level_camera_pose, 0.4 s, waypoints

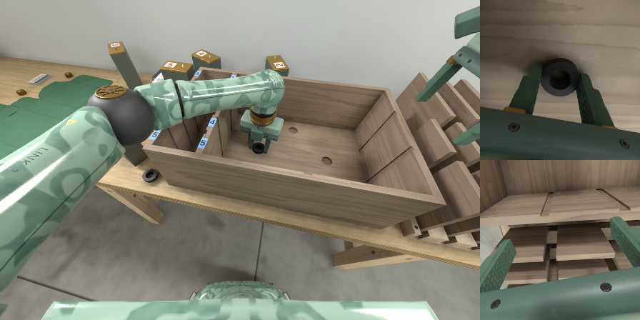R 381 212 255, -1 100 0, 6 1 100, 110. L 61 435 362, 1 100 0, 93 -1 -38, 40. Base. Head 0 54. Camera 449, 0 81 58, 100 0 0
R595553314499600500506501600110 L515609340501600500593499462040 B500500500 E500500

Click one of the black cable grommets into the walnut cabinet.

L515608340501600500593499463058 E498500
